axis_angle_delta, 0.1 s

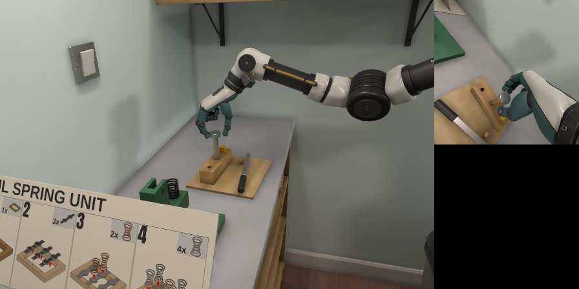R 583 -534 138, 0 0 -100, 100 -1 0, 37, tips 15 20 125, 24 72 126, 7 72 126, -10 40 66, -21 39 60. Base. Camera 617 372 518, -4 -91 -42, -100 6 -4

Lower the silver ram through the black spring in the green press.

position: 0.0 0.0 0.0; gripper: 2.4; thumb: 0.0 0.6 0.0; index: 0.0 -0.6 0.0; middle: 0.0 -0.6 0.0; ring: 0.0 0.0 -0.1; little: 0.0 0.0 0.0
base: 0.0 0.0 0.0
